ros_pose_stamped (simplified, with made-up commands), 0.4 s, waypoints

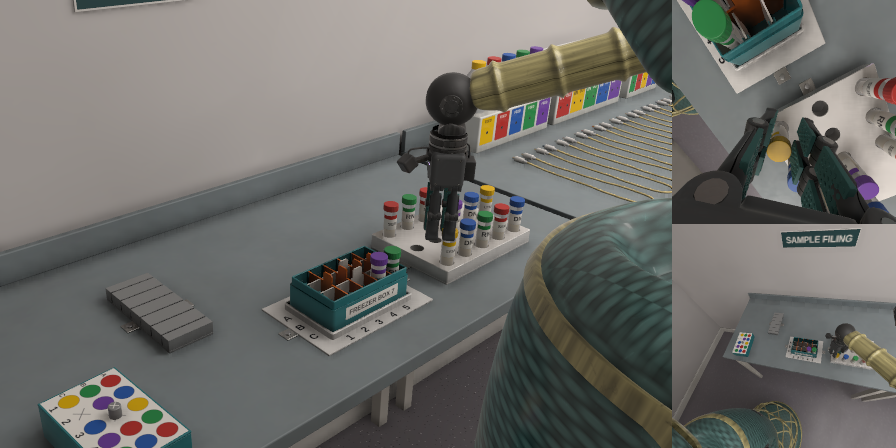R 687 -255 101, 0 0 -100, 85 -53 0, 27. Base. Camera -213 491 669, 77 -46 -44, -50 -87 3
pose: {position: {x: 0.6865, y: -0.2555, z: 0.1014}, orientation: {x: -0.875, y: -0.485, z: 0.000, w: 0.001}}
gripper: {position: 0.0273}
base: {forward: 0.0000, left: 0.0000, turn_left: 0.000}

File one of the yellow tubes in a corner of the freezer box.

pose: {position: {x: 0.6860, y: -0.2557, z: 0.1070}, orientation: {x: -0.875, y: -0.484, z: 0.000, w: 0.001}}
gripper: {position: 0.0215}
base: {forward: 0.0001, left: 0.0000, turn_left: 0.000}
